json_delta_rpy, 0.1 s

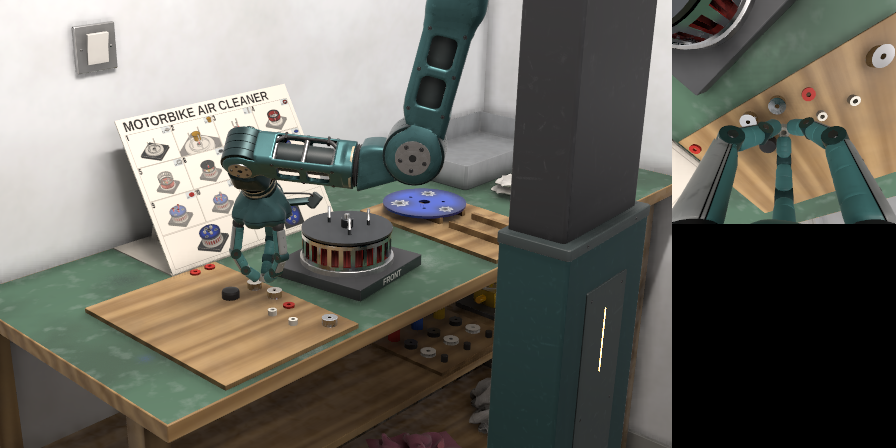R 390 110 862, 0 0 -100, -45 89 0, 10, tips 0 -13 152, 11 7 152, -12 7 152. Base. Camera -730 1197 1541, 62 -70 -36, -75 -66 0

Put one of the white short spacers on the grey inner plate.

{"arm": {"position": {"x": -0.2, "y": -18.8, "z": 13.8}, "rotation": {"roll": 0.1, "pitch": -0.1, "yaw": -1.9}, "grip": 0.00}}
